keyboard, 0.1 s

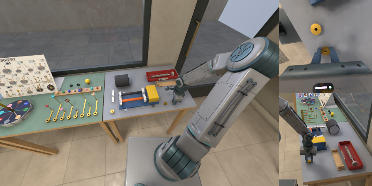R 270 679 448, 0 100 -1, 10 1 100, 26. Base. Camera 695, 0 79 62, 100 0 0

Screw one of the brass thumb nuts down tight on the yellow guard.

> r3 w1 q3 x26
